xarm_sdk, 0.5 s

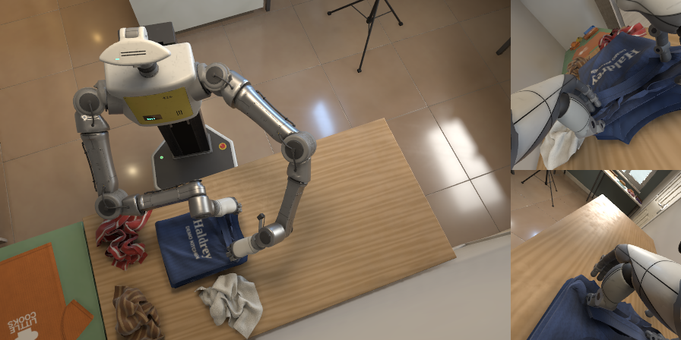R 487 167 900, 2 -7 -100, -14 99 -8, 36, tips 14 25 134, 25 77 135, 6 77 135, -11 77 131. L 663 190 898, 1 -8 -100, -14 99 -8, 28, tips 15 -31 134, 25 -77 136, 6 -74 135, -11 -70 131. Base. Camera 871 210 2459, -32 7 -94, 20 98 0
right.set_servo_cartesian([486.9, 167.4, 899.7, -175.6, 0.3, -172.0])
right.set_gripper_position(297)
right.move_thumb(14.3, 24.5, 134.3)
right.move_index(24.8, 76.8, 135.4)
right.move_middle(6.2, 77.1, 135.4)
right.move_ring(-11.4, 77.2, 131.4)
left.set_servo_cartesian([662.7, 190.3, 898.2, -175.5, 0.2, -171.8])
left.set_gripper_position(231)
left.move_thumb(15.4, -30.9, 133.7)
left.move_index(24.8, -76.6, 135.6)
left.move_middle(6.4, -73.9, 134.7)
left.move_ring(-11.4, -70.2, 131.1)
base.move(0.0, 0.0, 0.0)

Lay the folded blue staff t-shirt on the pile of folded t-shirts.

right.set_servo_cartesian([482.7, 198.3, 897.7, -192.1, 0.3, -172.0])
right.set_gripper_position(298)
right.move_thumb(14.4, 24.3, 134.4)
right.move_index(25.2, 77.4, 135.5)
right.move_middle(6.2, 77.7, 135.4)
right.move_ring(-11.2, 76.6, 131.6)
left.set_servo_cartesian([658.0, 223.2, 896.9, -192.5, 0.0, -171.8])
left.set_gripper_position(290)
left.move_thumb(14.4, -24.9, 134.7)
left.move_index(24.8, -76.5, 135.6)
left.move_middle(6.4, -76.9, 135.7)
left.move_ring(-11.4, -77.3, 131.1)
base.move(0.0, -0.1, 0.0)
